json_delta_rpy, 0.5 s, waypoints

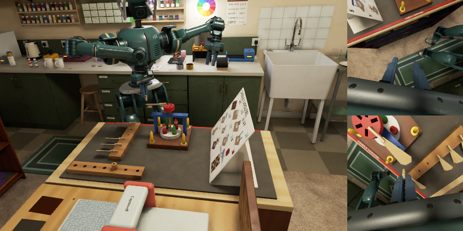R 423 -167 250, -1 1 -100, 29 -96 -1, 4. L 401 272 330, 8 -31 -95, -97 -26 0, 32. Base. Camera 1513 -604 734, -77 43 -47, 50 86 -5

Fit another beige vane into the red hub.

{"right": {"position": {"x": 56.9, "y": 67.7, "z": 7.3}, "rotation": {"roll": 1.1, "pitch": -0.2, "yaw": -21.1}, "grip": 0.00}, "left": {"position": {"x": -0.1, "y": -0.1, "z": 0.0}}, "base": {"forward": 0.1, "left": 0.1, "turn_left": 0.0}}
